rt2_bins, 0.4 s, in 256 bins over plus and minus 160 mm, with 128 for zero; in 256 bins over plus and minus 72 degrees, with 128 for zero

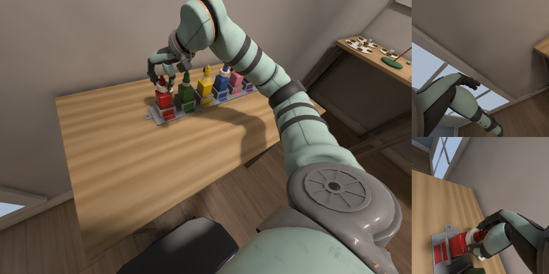R 564 -173 121, 0 0 -100, 82 57 0, 28, tips 13 18 104, 18 60 105, 4 59 105. L 442 388 284, 0 0 -100, -95 -30 0, 81, tips 13 10 103, 18 -89 104, 3 -90 105. Base. Camera 217 -46 405, 38 -41 -83, -53 -83 17

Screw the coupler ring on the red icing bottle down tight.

0 128 128 128 128 128 128 141 126 110 132 129 140 130 127 136 130 128 128 128 128 128 128 0 128 128 128 128 128 128 128 128 128 128 128 128
